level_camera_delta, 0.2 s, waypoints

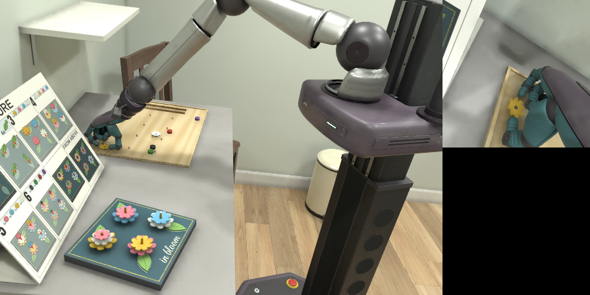R -291 602 1033, 0 100 -1, -97 0 24, 21, tips 17 22 106, 17 72 108, 6 44 74, -10 40 66, -21 39 59. Base. Camera 1429, 5 48 88, 99 -11 0

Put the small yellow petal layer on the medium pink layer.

R500500500500500500493t501505500i501495500m500500500r500500500l500500500 B500500500
